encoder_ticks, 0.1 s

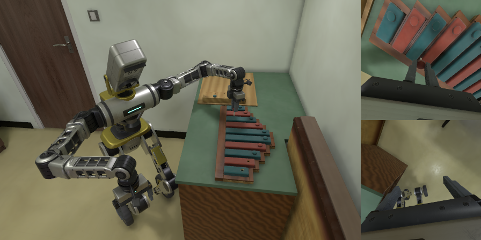R joints 101 42 -91 85 -82 97 -137, 502 -229 899, 0 0 -100, 0 -100 0, 110. L joints 73 96 -58 104 -84 105 77, 317 493 904, -1 0 -100, 92 -38 -1, 21. Torso joints 270. Base. Camera 1030 -365 1652, -66 45 -60, 61 79 -7
3198,2530,1014,3011,1110,3156,486,110,2883,3136,1390,3234,1087,3243,2928,21,270,0,0,2048

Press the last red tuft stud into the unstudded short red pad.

3198,2530,1014,3011,1110,3155,486,110,2887,3016,1415,3201,1048,3275,3006,0,270,0,0,2048
